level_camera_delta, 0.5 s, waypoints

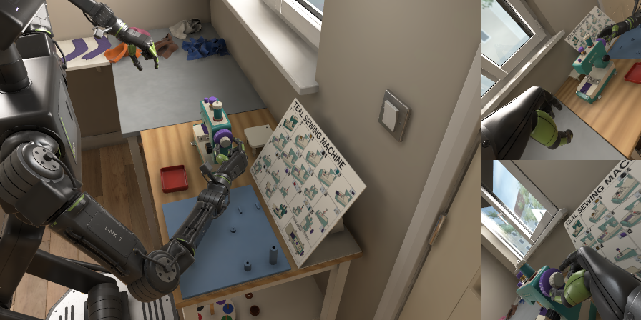R -52 759 981, -30 1 96, 94 -19 29, 24, tips 16 20 125, 15 74 126, 6 43 74, -10 40 66, -22 39 59. L -340 674 1331, 17 99 -2, -98 17 13, 29, tips 15 -16 124, 15 -77 125, 6 -43 74, -10 -40 66, -21 -39 60. Base. Camera 930, -1 64 77, 100 1 0

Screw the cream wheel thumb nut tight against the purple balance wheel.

R498500500524500427499t500500500i500500500m500500500r500500500l500500500 L500500500500500500500t500501500i500500500m500500500l500500500 B500500500
